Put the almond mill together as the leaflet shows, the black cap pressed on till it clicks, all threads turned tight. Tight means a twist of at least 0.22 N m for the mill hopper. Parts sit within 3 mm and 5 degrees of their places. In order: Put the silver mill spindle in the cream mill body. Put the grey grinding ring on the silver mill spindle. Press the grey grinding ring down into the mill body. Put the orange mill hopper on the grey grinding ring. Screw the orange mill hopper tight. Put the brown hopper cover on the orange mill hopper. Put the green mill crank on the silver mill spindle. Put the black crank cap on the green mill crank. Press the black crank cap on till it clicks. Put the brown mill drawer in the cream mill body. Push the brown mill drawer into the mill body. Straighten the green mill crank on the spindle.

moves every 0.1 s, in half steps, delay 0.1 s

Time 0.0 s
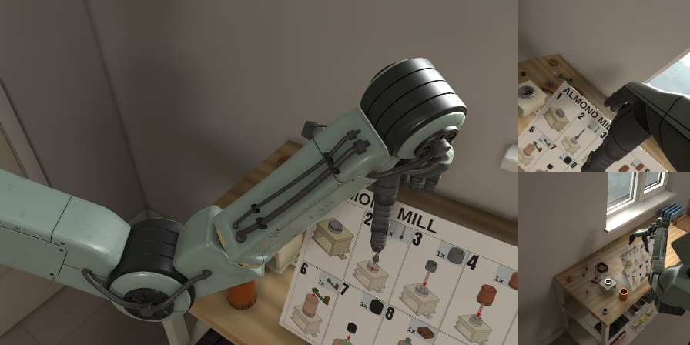C538 R540603360500600500550500587115t519487648i527625649m505626650r484626645e462598332

hold
Rm500498500
Ri497500500m500477498r500488501
Ri495500500m501448482r500451492
Ri493500499m502436455r502430465
Rm502454450r503441438
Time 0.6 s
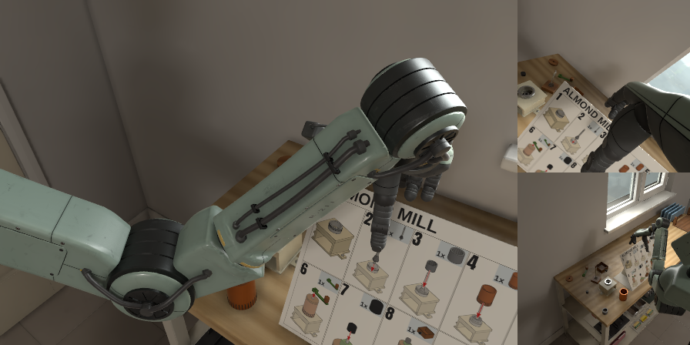C538 R540603360500600500550500587098t519487648i523624649m506585639r483591643e462598332

Rm502481465r504473445
hold
Rm500498492r500500491
Ri500502499m500499494
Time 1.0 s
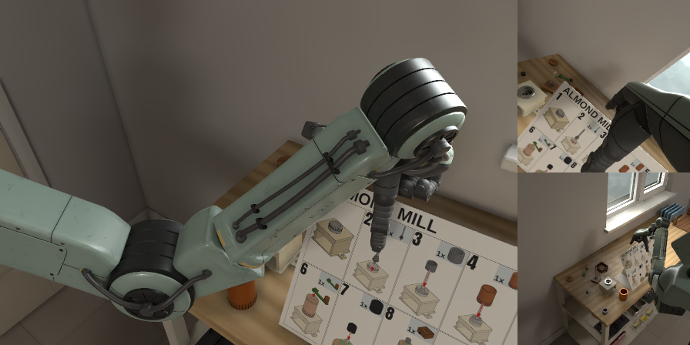C538 R540603360500600500550500587081t520487647i520621650m508553595r487548581e462598332

R491502508t500501501i500501500
R476506522t500501500i500501500
R467510532t500504501i500501500
R463510536501498499500t500503501
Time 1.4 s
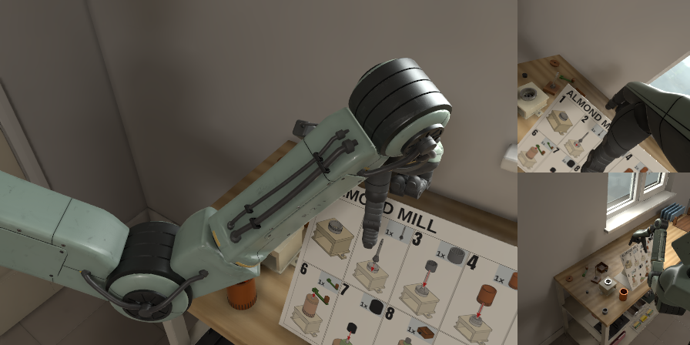C538 R537604363500600500550500587080t520488647i520621650m508552590r487548580e460600333

R462512535t500510503i500491502m500500498r500500498
R462512535t500501500i500499500m500501500r499500500
R463512536501498501500t500502500i500498500m500500501r500500501
R464512538t500501499i500500499m500500501r500500501
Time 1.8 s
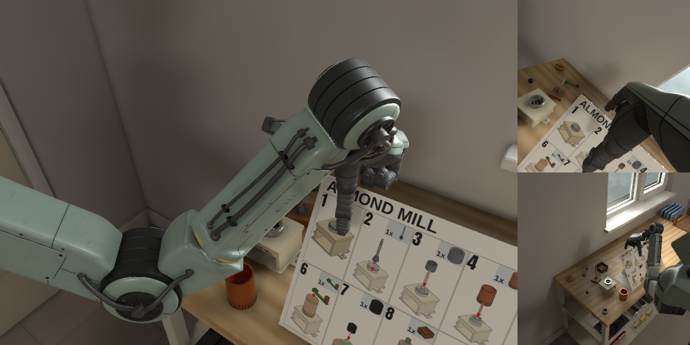C538 R529607371501600501549499587071t520494649i520616651m508553589r486548579e455606337

R464512538t500503499i500497499
R466512539503498500500t500504500i500497500
R468512540t500504500i500496500
R470512541t500505500i500495500
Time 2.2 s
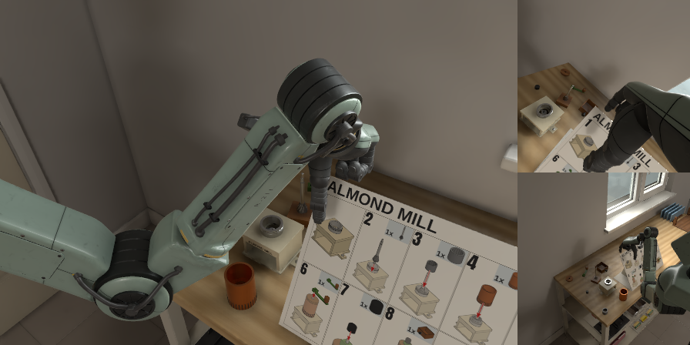C538 R521609380501600502548498588066t520497649i520613650m508552590r487548580e450612342

R472514544t500505500
R475514547t500504500i500496500
R477512546501498499500t500505500i500495500
R479512546t500505500
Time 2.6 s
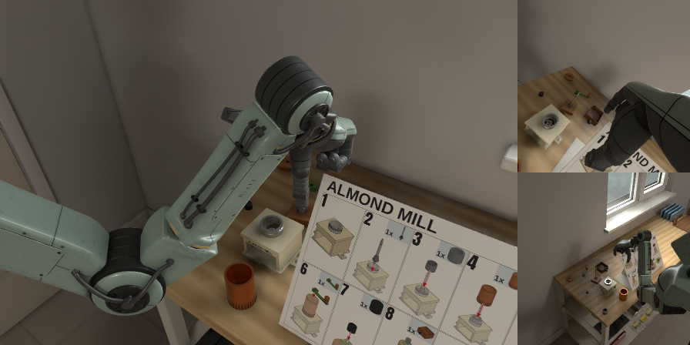C538 R515612390501600502548498588058t520503649i520607650m508552590r487548580e445615346

R482512549t500504500i500496500
R485512549503498500500t500504500i500496497
R489512550t500504499i500496496
R492512551t500504498i500495492
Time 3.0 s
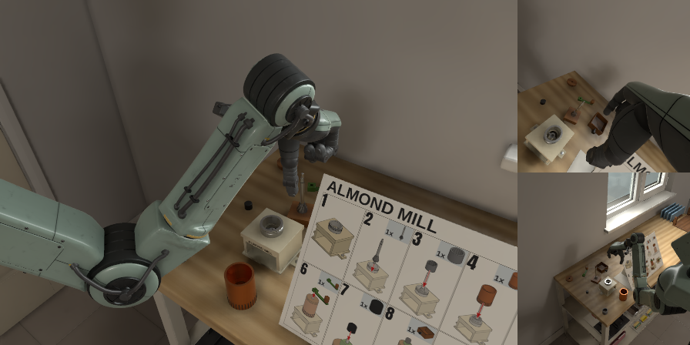C538 R512615400501600504546496589049t520509649i520601648m508552590r487548580e442618351

R495512551t500505494i500495492
R498512551501498499500t500505492i500495492
R500512551t501507488i501496492
R502512552t501505490i501496492
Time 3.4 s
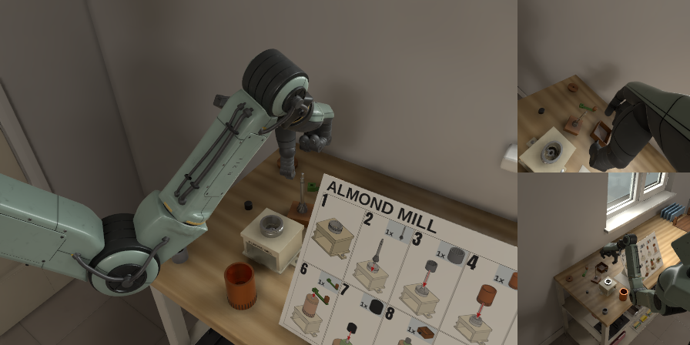C538 R511618412501600504546496589038t520516642i520594638m508552590r487548580e440618357

R502512552503500500500t501505490i501496493
R502514550t501505493i501496496
R502520547501498499500t501504496i501496499
R502528544501498499500t501504498i501495500
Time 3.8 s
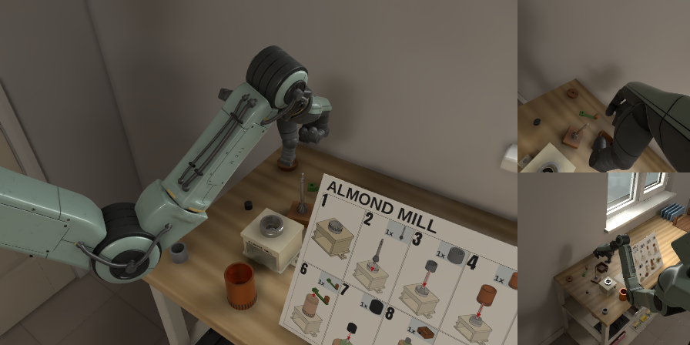C538 R511621423501600505545495589028t522523630i522588630m508552590r487548580e439617362

R501536537t500506499i500495500
R500542530t500502500i500495500
R499546520503498497500t500504500i500495500
R499550511t500503500i500495500
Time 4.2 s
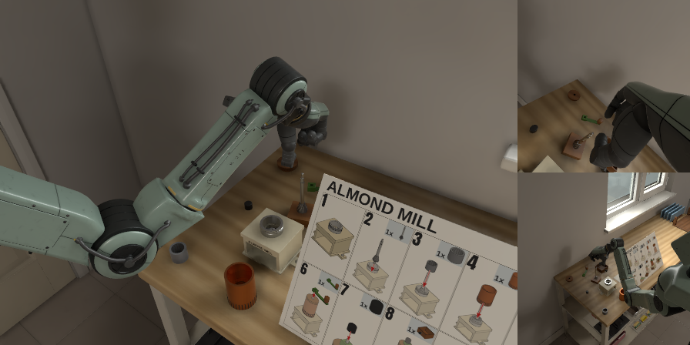C538 R512629431501600505544495589020t522528629i523582630m508552590r487548580e437617364

R500550506t500506500i500495500
R500548503t500503500i500496500
R500534500t500503500i500498500
R500514500t500502500
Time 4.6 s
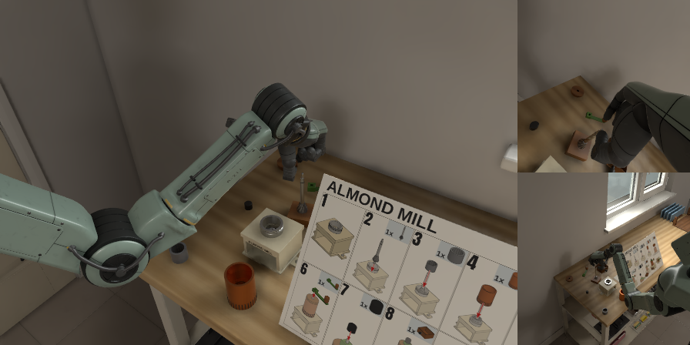C538 R512640432502600506544494590013t522533629i523577631m508552590r487548580e433621363

Rt500503500
Rt500502499i500496499m500500499r500500499
Rt500499500i500499500m500501500r500500499
R504504502501496501500t500499500m500500501r500500501
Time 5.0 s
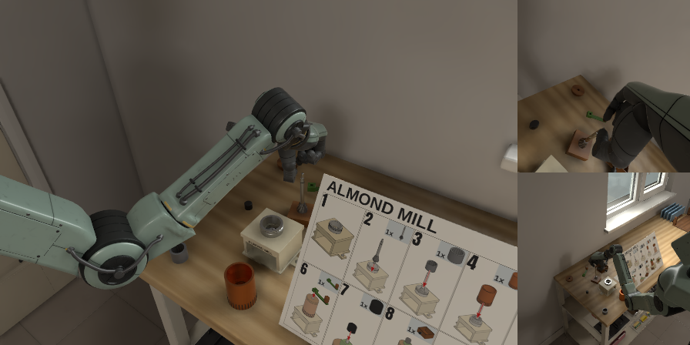C538 R512641432502600506544493590009t522536628i524575630m508552589r487548579e433621363

R511512503501490501500t500501500m500500501r500500501
R517524504500488500500t500502500i500501500
R517534504500490500500
R511536503500494500500
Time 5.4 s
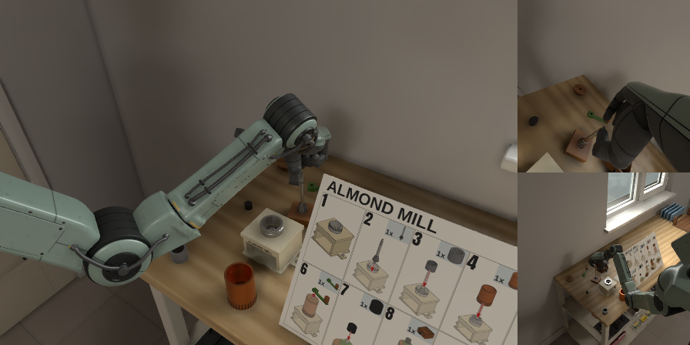C538 R514645433501600507537493593009t522536628i524576631m508552590r487548580e435620363

R504532502
R499520499
R499508499501500499500
hold
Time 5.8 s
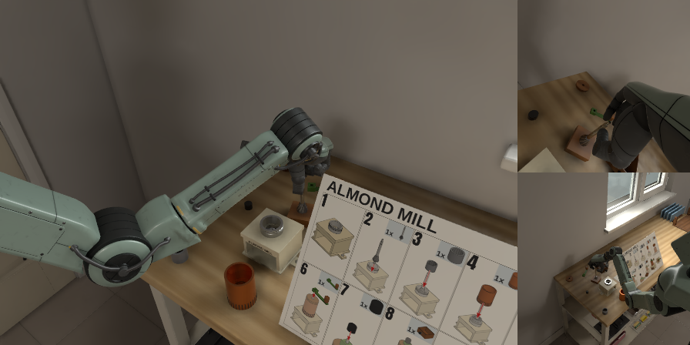C538 R515651433501600507536493593008t522537628i524576631m508552590r487548580e435620362

Rt500499500
Rt500503500i500496500
Rt500504500i500495500
Ri501495500
Ri501495500
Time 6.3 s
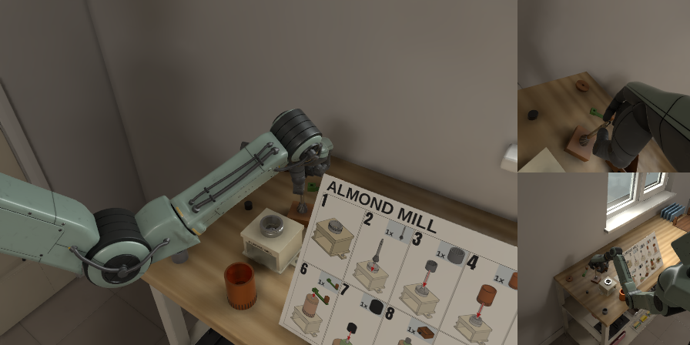C538 R515651433501600507536493593005t522539629i524573631m508552590r487548580e435620362

Rt500501500i501495500
Rt500502500i500495500
Rt500503500i500495500
Rt500504500i500495500
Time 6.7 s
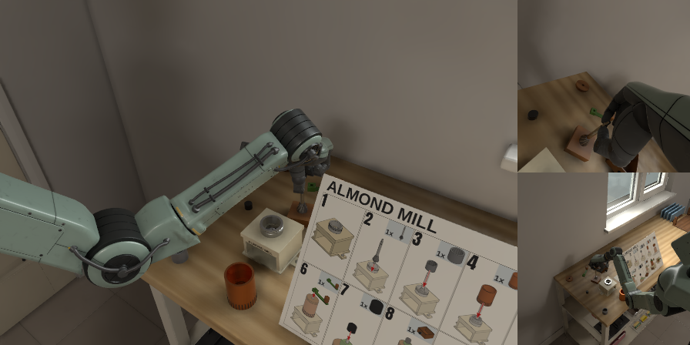C538 R515651433501600507536493593000t522541629i525567631m508552590r487548580e435620362

Rt500499500i500499500
Rt501503498i501497497m500500499r500500499
Rt501507496i502494495m500499496r500500496
Rt501510495i502492495
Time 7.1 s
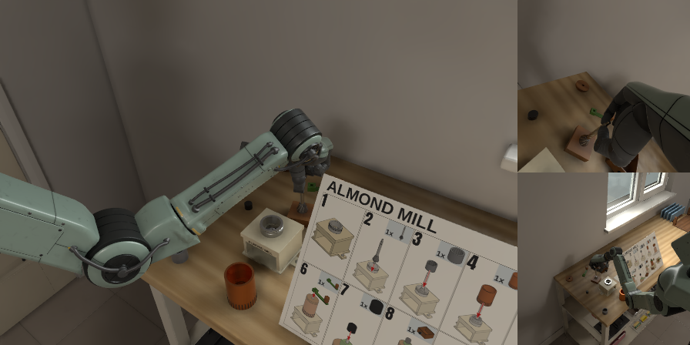C538 R515651433501600507536493593000t522542629i525565631m508552590r487548580e435620362

Rm500500496r500500496
Rt501510496i501491496m500500496r500500497
Rm500500496r500500497
Rm500500496r500500497
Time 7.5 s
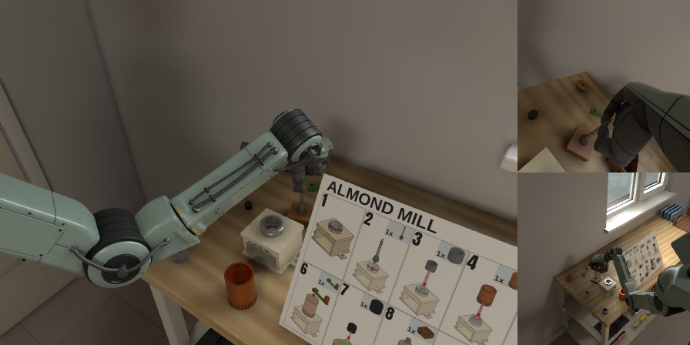C538 R515651433501600507536493593000t523543628i526565630m508552584r487548575e435620362

Rt501510495m500500496r500501497
R499488499
R497468497m500500497r500501497
R493442490500506500500
